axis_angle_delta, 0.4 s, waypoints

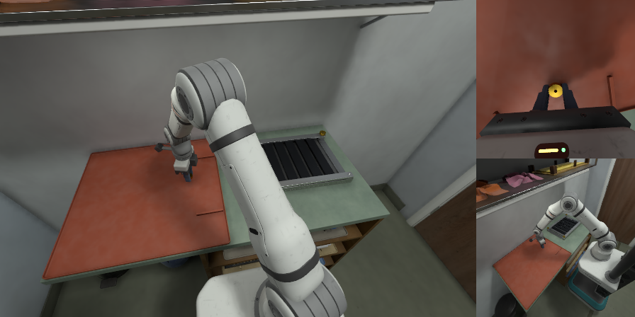R 565 229 850, 0 0 -100, 97 -26 0, 25. Base. Camera 3 135 1519, 67 -13 -73, -19 -98 0

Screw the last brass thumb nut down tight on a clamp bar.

position: -1.3 -6.6 4.8; rotation: -0.05 0.00 1.00 8.2; gripper: 0.0
base: 0.0 0.0 0.0
